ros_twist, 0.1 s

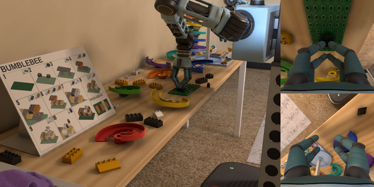R 311 -391 194, 0 1 -100, 50 87 0, 40, tips 19 -29 131, 19 28 131, -19 28 131, -19 -28 131. L 333 159 45, 0 14 -99, -100 -7 -1, 5, tips 18 10 131, 19 -11 132, -19 -6 130, -19 5 130. Base. Camera -372 1574 492, 52 -80 -30, -84 -55 0

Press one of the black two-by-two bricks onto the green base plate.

right_twist: {linear: {x: -0.005, y: -0.001, z: 0.002}, angular: {x: 0.00, y: 0.00, z: 0.00}}
right_gripper: {position: 0.041}
right_thumb: {thumb_x: 0.000, thumb_y: 0.000, thumb_z: 0.000}
right_index: {index_x: 0.000, index_y: 0.000, index_z: 0.000}
right_middle: {middle_x: 0.000, middle_y: 0.000, middle_z: 0.000}
right_ring: {ring_x: 0.000, ring_y: 0.000, ring_z: 0.000}
left_twist: {linear: {x: -0.004, y: -0.001, z: 0.002}, angular: {x: 0.00, y: 0.00, z: 0.00}}
left_gripper: {position: 0.010}
left_thumb: {thumb_x: 0.000, thumb_y: 0.037, thumb_z: 0.005}
left_index: {index_x: 0.000, index_y: -0.044, index_z: 0.010}
left_middle: {middle_x: 0.000, middle_y: -0.046, middle_z: 0.010}
left_ring: {ring_x: 0.000, ring_y: 0.051, ring_z: 0.011}
cmd_vel: {linear: {x: 0.000, y: 0.000}, angular: {z: 0.00}}
